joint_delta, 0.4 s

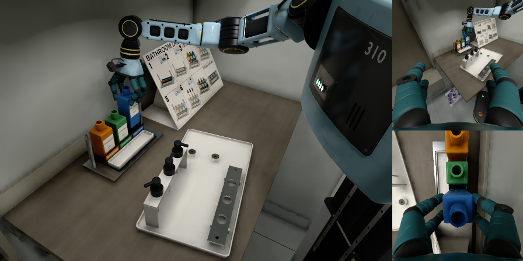R joints 33 52 -22 71 68 -87 30, 521 -431 1028, 13 22 -97, 85 -53 -1, 44, tips 19 -30 131, 19 31 131, -19 31 131, -19 -30 131. L joints -28 33 51 130 -63 91 -150, 325 283 1238, 37 -85 -37, -92 -37 -8, 112, tips 19 66 131, 19 -66 131, -19 -66 131, -19 66 131. Torso joints 882. Base. Camera 374 332 1506, -9 -77 -63, -100 7 5

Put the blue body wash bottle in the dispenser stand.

R487503500514494514506485t500515496i500476493m500476493r500524493 B500500500
